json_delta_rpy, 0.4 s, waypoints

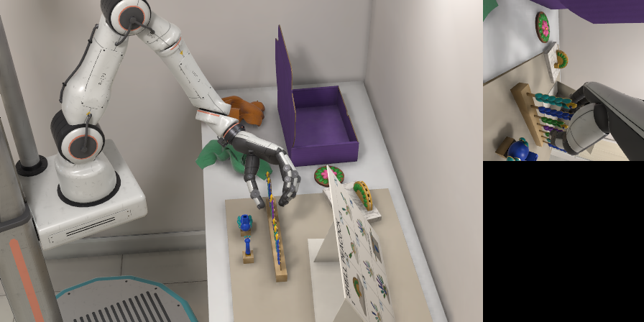R 486 -254 119, -29 -78 -56, 93 -37 4, 40, tips 30 36 177, 30 93 178, 6 102 178, -17 103 172, -39 106 155. Base. Camera -169 -1510 1440, 32 70 -64, 90 -44 -3

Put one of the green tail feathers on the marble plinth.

{"arm": {"position": {"x": -0.1, "y": 0.4, "z": -2.8}, "rotation": {"roll": 0.1, "pitch": 0.0, "yaw": 0.1}, "grip": 0.28, "thumb": {"thumb_x": -0.5, "thumb_y": 4.5, "thumb_z": 0.0}, "index": {"index_x": 0.0, "index_y": -3.5, "index_z": 0.0}, "little": {"little_x": 0.3, "little_y": 0.4, "little_z": -0.2}}, "base": {"forward": -0.1, "left": -0.1, "turn_left": 0.0}}
